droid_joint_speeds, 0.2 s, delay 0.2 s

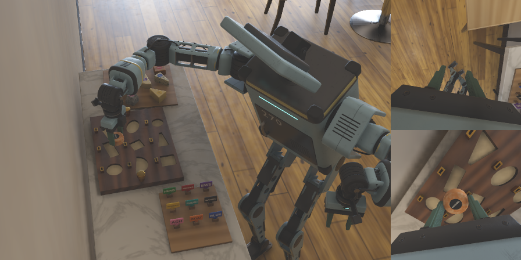R joints 119 62 -97 83 -88 88 86, 535 -456 103, -1 -1 -100, -91 -41 1, 55. L joints -30 92 71 132 102 -101 -98, 328 391 182, 0 0 -100, 59 -81 0, 48. Torso joints 427. Base. Camera 1306 750 1441, -52 -52 -68, -72 70 1

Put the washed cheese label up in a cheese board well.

[-0.15, -0.46, 0.02, -0.54, 0.01, -0.09, -0.13, 0.58, 0.00, 0.00, 0.00, 0.01, 0.00, 0.00, 0.01, 0.56, 0.000, 0.000, 0.000, 0.00]
